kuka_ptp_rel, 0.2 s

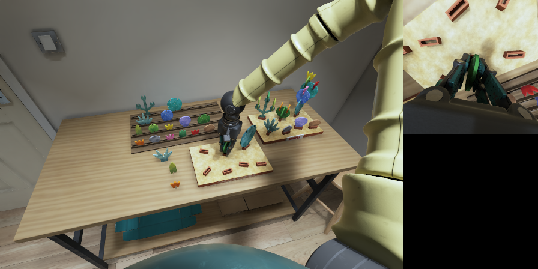R joints 135 35 13 120 -71 -36 -79, 616 -314 63, 0 0 -100, 78 63 0, 18. Torso joints 651. Base. Camera 127 -28 702, 66 -23 -71, -33 -94 0

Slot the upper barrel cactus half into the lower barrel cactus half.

PTP_REL {A1 0.85, A2 0.29, A3 0.04, A4 0.19, A5 0.62, A6 -0.64, A7 -0.58}
